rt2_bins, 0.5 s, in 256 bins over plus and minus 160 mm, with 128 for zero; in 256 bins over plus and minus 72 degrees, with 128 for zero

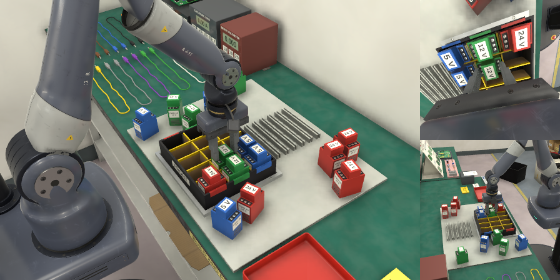R 437 16 91, -1 0 -100, -100 -3 1, 43. Base. Camera 81 -622 756, 34 68 -65, 86 -50 -7

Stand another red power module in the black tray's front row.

0 128 127 139 128 128 128 154 128 128 128
